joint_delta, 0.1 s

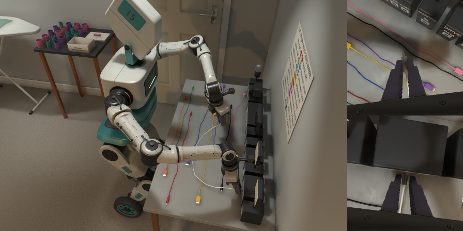R joints 86 44 -92 68 -98 68 -156, 643 -340 50, 30 1 -95, 3 -100 0, 18. L joints 110 -3 -111 73 -80 82 -67, 522 -12 135, 22 19 -96, 66 -75 0, 11. Torso joints 282. Base. Camera 553 -1093 1159, -19 71 -68, 97 25 -2

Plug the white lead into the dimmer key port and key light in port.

R502500500501500502501508 L500500500501500500500490 B500500500
